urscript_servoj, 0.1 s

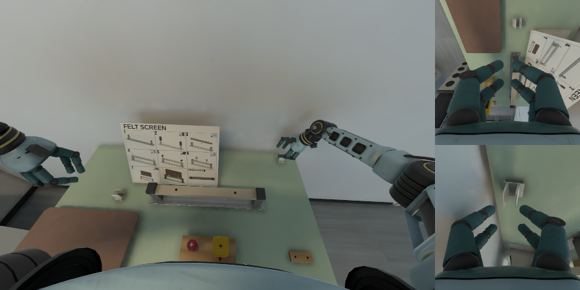R joints 69 48 -91 61 -74 54 2, 586 -304 82, 20 34 -92, -98 1 -20, 38, tips 19 -27 131, 19 27 131, -19 27 131, -19 -27 131. L joints 109 111 -95 123 -78 102 14, 299 429 309, 0 -18 -98, 100 0 0, 12, tips 19 14 131, 19 -14 131, -19 -14 131, -19 14 131. Torso joints 766. Base. Camera 129 5 681, 63 3 -78, 5 -100 0
servoj([1.1996, 0.8321, -1.5896, 1.0578, -1.2910, 0.9359, 0.0417]) # right
rq_move(168) # right
set_thumb([0.019, -0.027, 0.131]) # right
set_index([0.019, 0.027, 0.131]) # right
set_middle([-0.019, 0.027, 0.131]) # right
set_ring([-0.019, -0.027, 0.131]) # right
servoj([1.9059, 1.9392, -1.6546, 2.1414, -1.3681, 1.7814, 0.2494]) # left
rq_move(227) # left
set_thumb([0.019, 0.014, 0.131]) # left
set_index([0.019, -0.014, 0.131]) # left
set_middle([-0.019, -0.014, 0.131]) # left
set_ring([-0.019, 0.014, 0.131]) # left
set_torso([0.766])
set_base([0.000, 0.000, 0.0000])

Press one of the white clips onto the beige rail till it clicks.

servoj([1.1532, 0.7904, -1.5801, 0.9869, -1.2737, 0.9057, -0.0179]) # right
set_index([0.019, 0.028, 0.131]) # right
set_thumb([0.019, 0.015, 0.131]) # left
set_index([0.019, -0.015, 0.131]) # left
